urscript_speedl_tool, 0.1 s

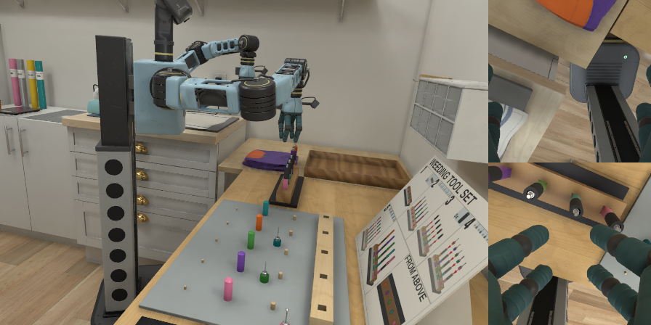R 167 248 1137, 1 100 1, 13 1 -99, 30, tips 19 -23 131, 19 23 131, -19 23 131, -19 -23 131. L 15 168 1510, 0 100 0, 21 0 -98, 112, tips 19 66 131, 19 -66 131, -19 -66 131, -19 66 131. Base. Camera 466, 2 29 96, 100 -6 0

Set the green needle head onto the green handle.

speedl(in_tool([-0.067, 0.250, 0.043, -0.02, -0.03, 0.36]), a=5) # right
rq_move(186) # right
set_thumb([0.000, 0.000, 0.000]) # right
set_index([0.000, 0.000, 0.000]) # right
set_middle([0.000, 0.000, 0.000]) # right
set_ring([0.000, 0.000, 0.000]) # right
speedl(in_tool([0.000, 0.000, 0.000, 0.00, 0.00, 0.00]), a=5) # left
rq_move(0) # left
set_thumb([0.000, 0.000, 0.000]) # left
set_index([0.000, 0.000, 0.000]) # left
set_middle([0.000, 0.000, 0.000]) # left
set_ring([0.000, 0.000, 0.000]) # left
set_base([0.000, 0.000, 0.00])
